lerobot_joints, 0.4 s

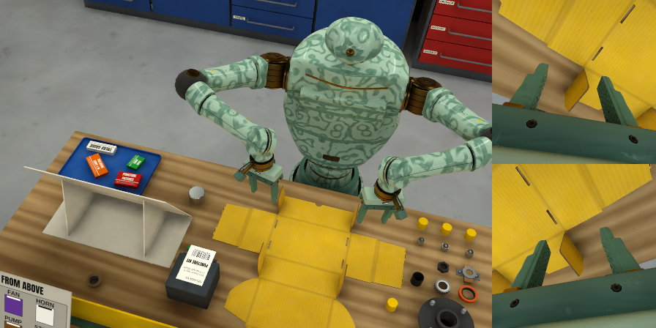R joints 122 45 -106 114 -105 91 -120, 474 -174 112, 5 10 -99, -36 -93 -11, 63. L joints 120 40 -105 109 -104 92 -124, 487 151 112, 3 -10 -99, 31 -95 11, 63. Torso joints 252. Base. Camera 1459 7 1359, -65 -16 -75, -25 97 1
{"right_j1.pos": 122.0, "right_j2.pos": 45.5, "right_j3.pos": -106.2, "right_j4.pos": 113.8, "right_j5.pos": -104.9, "right_j6.pos": 91.4, "right_j7.pos": -120.4, "right_grip.pos": 58, "left_j1.pos": 120.3, "left_j2.pos": 40.4, "left_j3.pos": -104.7, "left_j4.pos": 108.8, "left_j5.pos": -104.1, "left_j6.pos": 92.4, "left_j7.pos": -123.7, "left_grip.pos": 57, "t1.pos": 252.4, "forward.pos": 0.0, "left.pos": 0.0, "turn_left.pos": 0.0}

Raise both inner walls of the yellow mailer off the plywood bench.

{"right_j1.pos": 122.2, "right_j2.pos": 48.3, "right_j3.pos": -111.7, "right_j4.pos": 99.6, "right_j5.pos": -104.9, "right_j6.pos": 95.3, "right_j7.pos": -137.7, "right_grip.pos": 73, "left_j1.pos": 120.4, "left_j2.pos": 42.1, "left_j3.pos": -110.4, "left_j4.pos": 93.8, "left_j5.pos": -103.8, "left_j6.pos": 96.3, "left_j7.pos": -141.1, "left_grip.pos": 73, "t1.pos": 252.4, "forward.pos": 0.0, "left.pos": 0.0, "turn_left.pos": 0.0}
